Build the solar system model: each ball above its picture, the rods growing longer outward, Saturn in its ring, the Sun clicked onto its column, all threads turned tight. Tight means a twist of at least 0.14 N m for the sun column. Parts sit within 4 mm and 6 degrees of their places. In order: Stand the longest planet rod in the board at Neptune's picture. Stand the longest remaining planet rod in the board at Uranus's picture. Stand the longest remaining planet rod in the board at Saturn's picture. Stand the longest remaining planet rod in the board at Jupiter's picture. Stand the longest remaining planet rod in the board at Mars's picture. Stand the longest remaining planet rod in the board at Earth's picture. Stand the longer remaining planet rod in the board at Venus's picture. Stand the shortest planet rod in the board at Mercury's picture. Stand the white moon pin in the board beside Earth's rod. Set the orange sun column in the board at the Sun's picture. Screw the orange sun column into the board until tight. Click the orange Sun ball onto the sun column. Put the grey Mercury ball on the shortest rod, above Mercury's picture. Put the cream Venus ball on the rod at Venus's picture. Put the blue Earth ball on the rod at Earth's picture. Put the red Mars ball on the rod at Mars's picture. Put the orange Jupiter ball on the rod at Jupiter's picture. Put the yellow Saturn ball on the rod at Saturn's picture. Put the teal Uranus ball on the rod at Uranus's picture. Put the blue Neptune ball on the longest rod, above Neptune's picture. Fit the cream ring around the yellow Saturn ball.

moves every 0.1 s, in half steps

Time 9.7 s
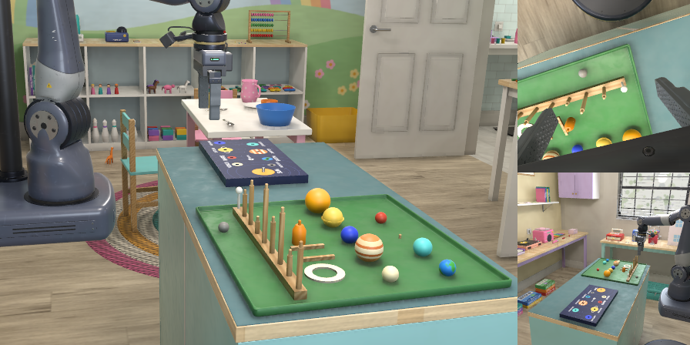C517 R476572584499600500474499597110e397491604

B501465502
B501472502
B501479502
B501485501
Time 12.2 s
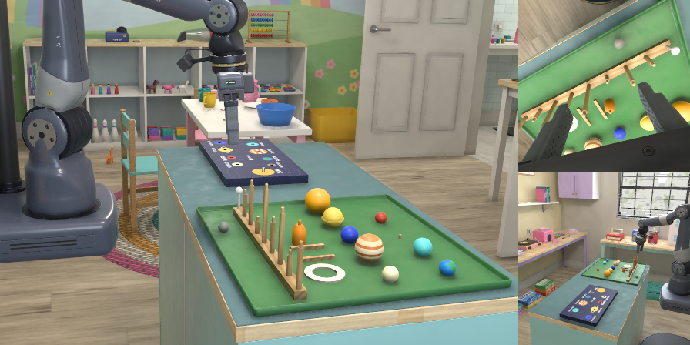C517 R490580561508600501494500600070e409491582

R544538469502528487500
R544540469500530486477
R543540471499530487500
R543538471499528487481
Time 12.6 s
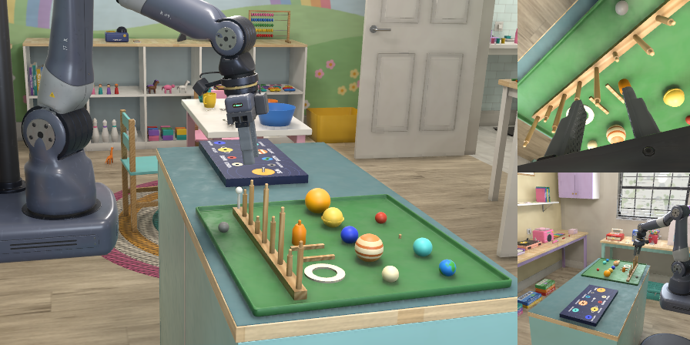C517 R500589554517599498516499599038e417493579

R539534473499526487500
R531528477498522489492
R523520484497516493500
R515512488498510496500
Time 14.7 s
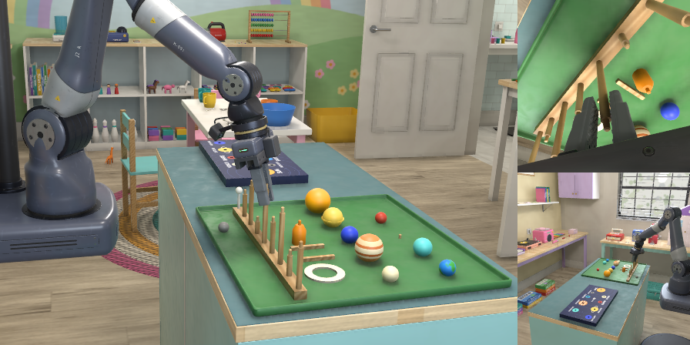C517 R506607549524597493531499595012e430497574

R500498500
hold
hold
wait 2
R500490500
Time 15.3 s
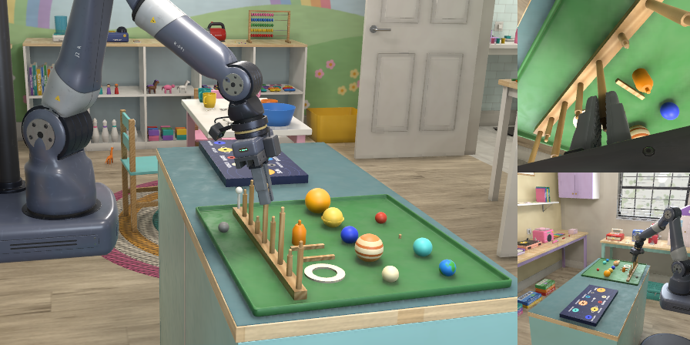C517 R506607550524597493531499595009e430497574

R500478500
R498466499
R499454502
R498438506
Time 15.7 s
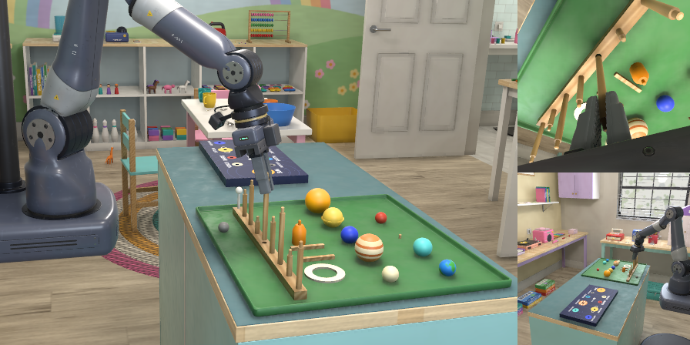C517 R506600550524597493531499595009e426496576

R495424516
R490414537
R488416559
R485428578
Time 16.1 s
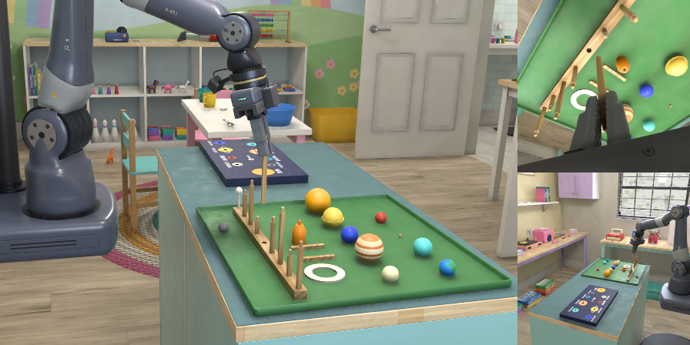C517 R505583557524597492531500595009e416493580

R483444592
R481460600502498501500
R480470604502494501500
R481480595502482501500
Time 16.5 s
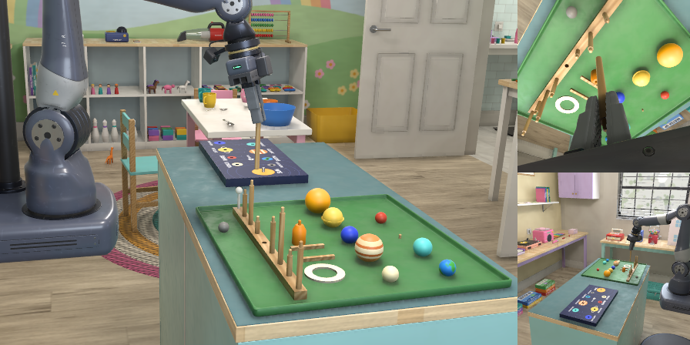C517 R501573578524597493530500595009e407491585

R483486585500468500500
R483492585502462501500
R484494590502464501500
R483498596503464499500
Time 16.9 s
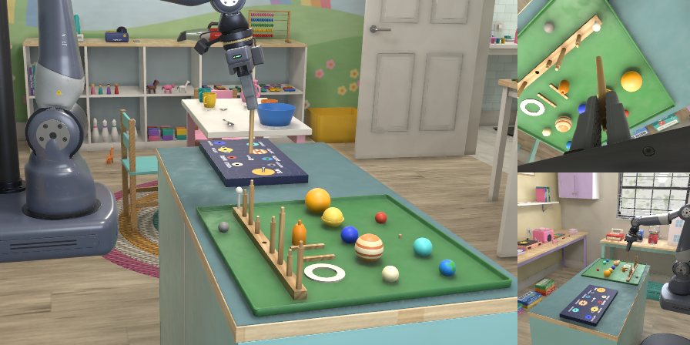C517 R498571598524597499505500600009e404491586

R481500607501464498500
R479500610500466500500
R480502608502468501500
R480506608502472501500
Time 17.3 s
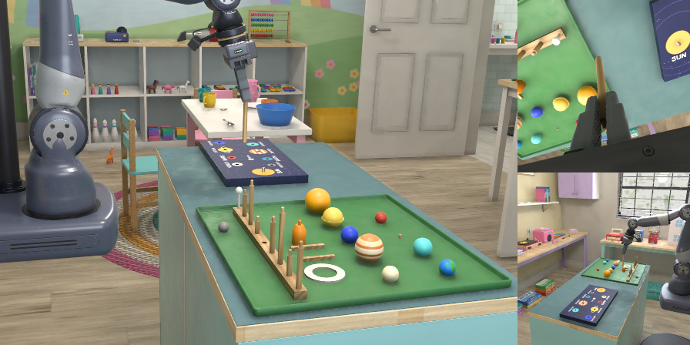C517 R494571621524597505479500598009e405491587

R479508610502474501500
R479510610502474501500
R479508610503476499500
R479508610501476498500
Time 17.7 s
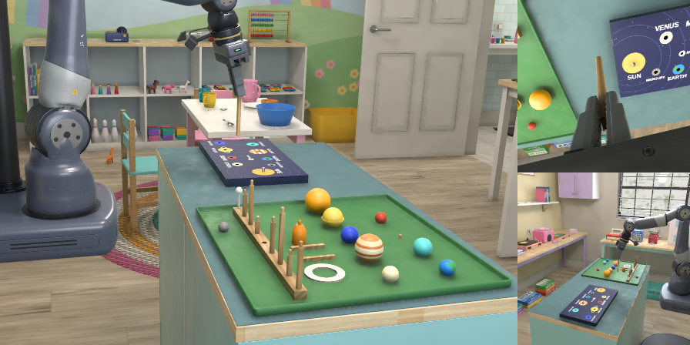C517 R490573642523597509463500593009e410492593

R480510608500476500500
R480510608502476501500
R479510610502476501500
R479508610503476499500
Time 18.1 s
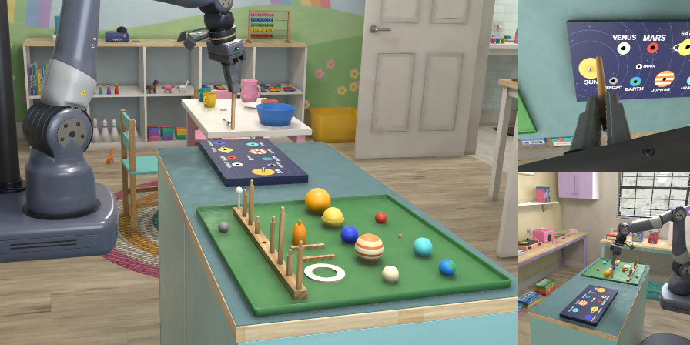C517 R485575669520597513445500584009e417495604

R479510610503476499500
R479508606502476501500
R479508606500476500500
R478510607501472498500
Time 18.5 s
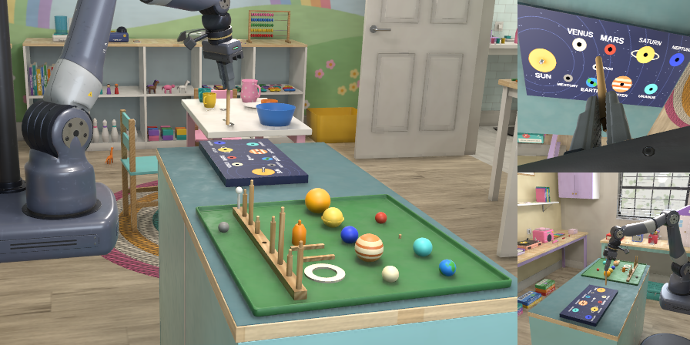C517 R482577690518597517433500574009e422500617

R477512605503468499500
R478512596502466501500
R480514585500466500500
R482516579500470500500
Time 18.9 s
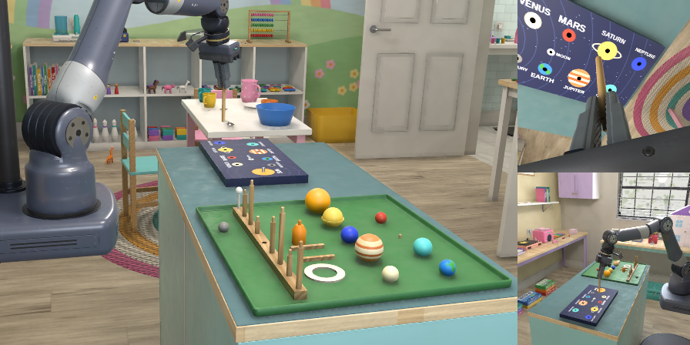C517 R477580715513597521415500553009e426509631

R482520579503476499500
R483528585503486499500
R481540588
R484554576
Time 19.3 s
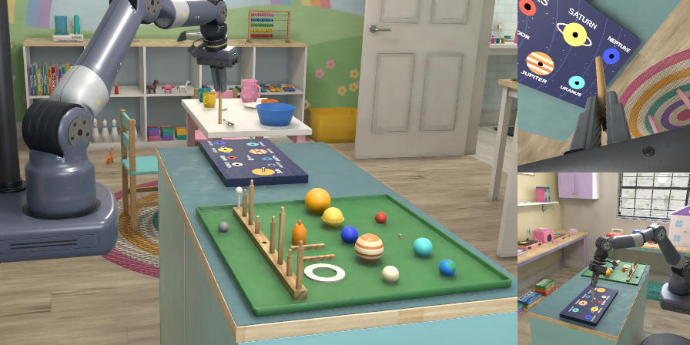C517 R473587734510597522410500543009e429522646

R488560554
R493550529
R497536508
R498518499
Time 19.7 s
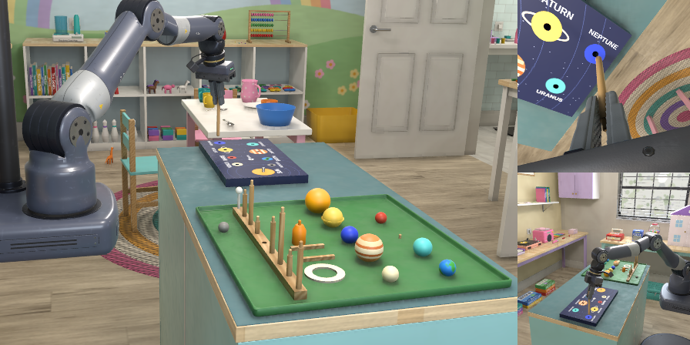C517 R472598742510597523410500543009e430530653

R499504497
hold
hold
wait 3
R499496494
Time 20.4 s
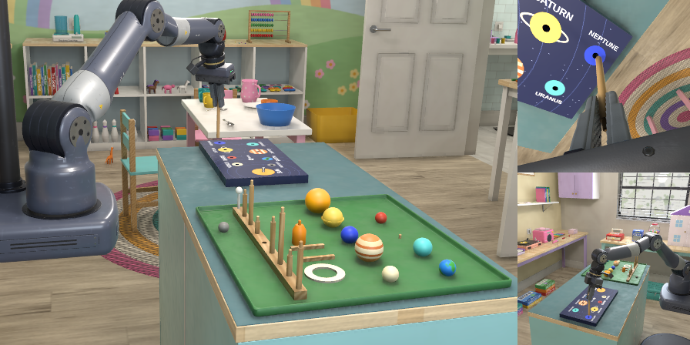C517 R472599742510597523410500543009e430530653

hold
hold
hold
hold
R501502498
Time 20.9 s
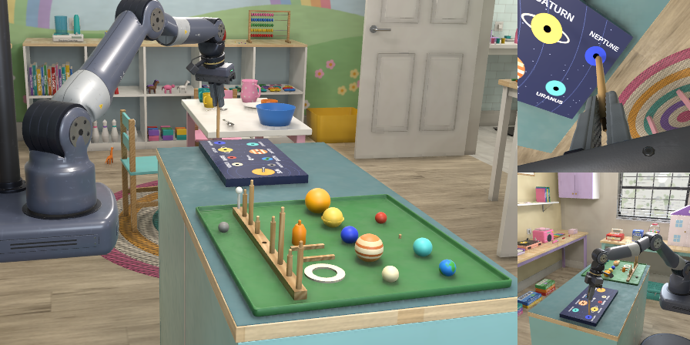C517 R472599742510597523410500543009e430530652

R504506498
R504506498
R504506498
R502508497
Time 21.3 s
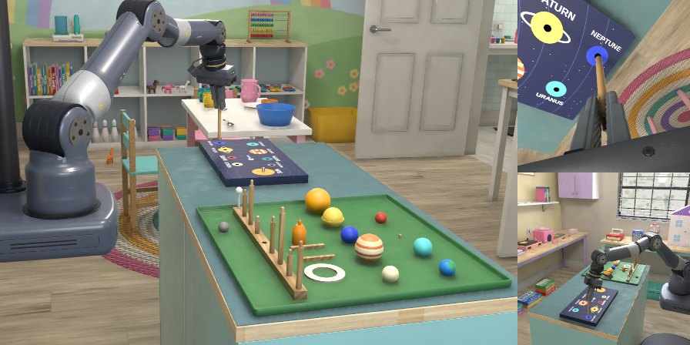C517 R473601742510597523410500543009e430531653

R501508498
R499506497
R499506497
R499506497
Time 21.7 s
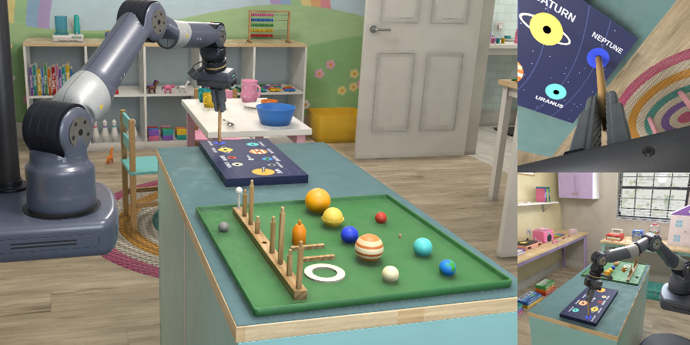C517 R473603741510597523410500543009e431531653

R498508499
R498508499
R499508497
R499506497
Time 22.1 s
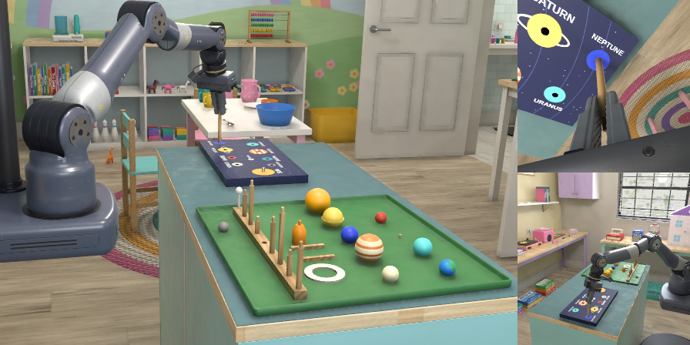C517 R473605742510597523410500543009e431531653

R499506497
R499506497
R499504497
hold
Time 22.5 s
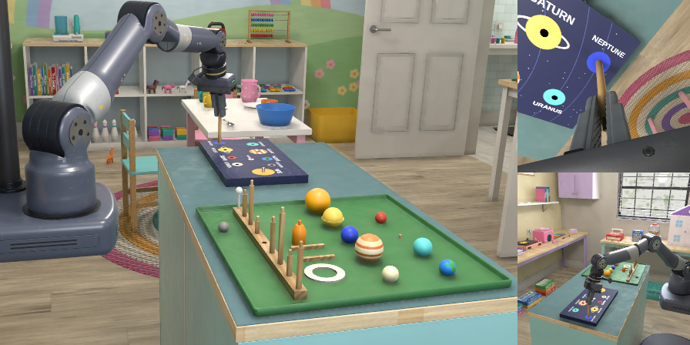C517 R473606741510597523410500543009e431532653

R498498499
hold
hold
R499498497500500500514
hold
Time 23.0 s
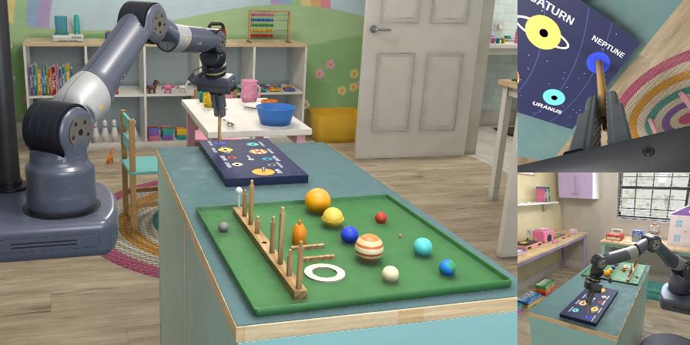C517 R473606742510597523410500543014e431532654

hold
hold
hold
R499488497
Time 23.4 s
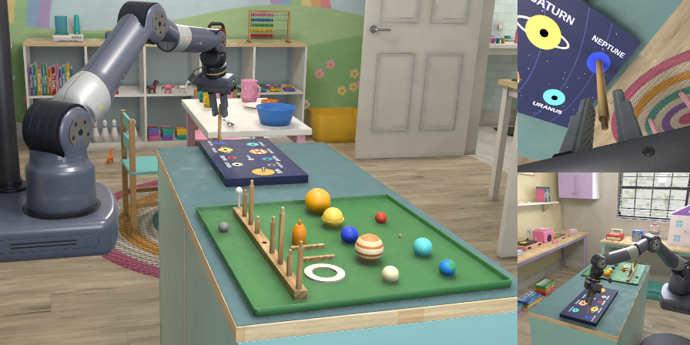C517 R473606741510597523410500543023e431532654

R499478497
R499464497
R499456494
R502448475
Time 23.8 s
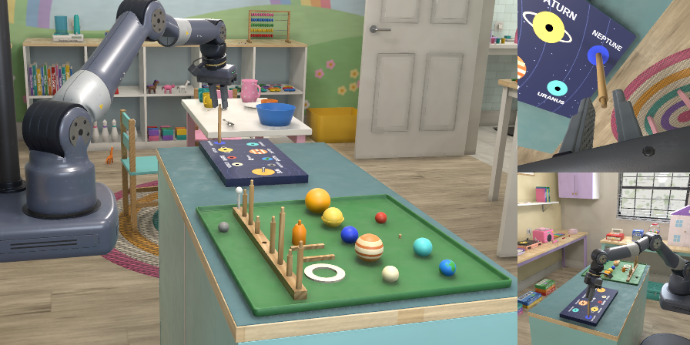C517 R473598741510597523410500543023e430530652

R508448451
R514458423
R518474407500506500500
R519486412501518498500
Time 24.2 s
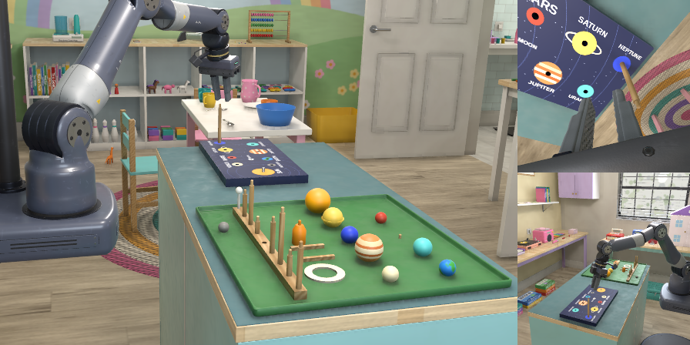C517 R477591724511597523411500546023e429517641

R517492423503530499500
R517498415503532499500
R520498399502532497500
R524498389502528497500
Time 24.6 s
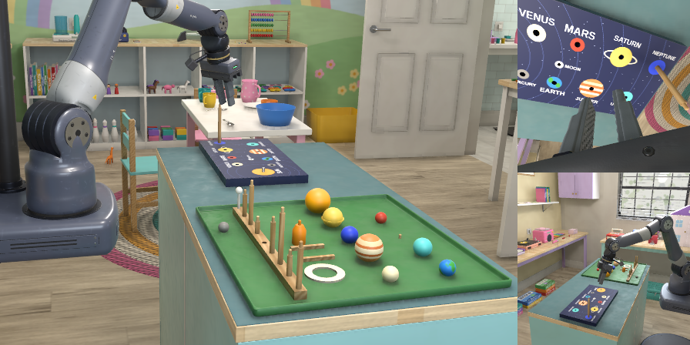C517 R480591705518596522425500566023e426506628

R523498388501526498500
R524500387501524498500
R523500388501524498500
R524500387501524498500
